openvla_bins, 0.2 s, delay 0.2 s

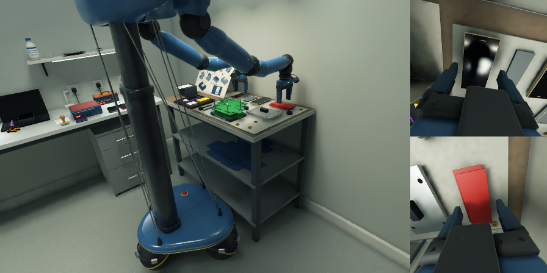R 476 -224 1376, 10 89 44, 81 -33 48, 74. L 260 -332 1659, 10 89 44, 58 31 -76, 86. Base. Camera 1296, -10 -89 -44

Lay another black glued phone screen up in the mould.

127 132 130 128 128 128 201 128 133 131 128 128 128 234 128 128 128
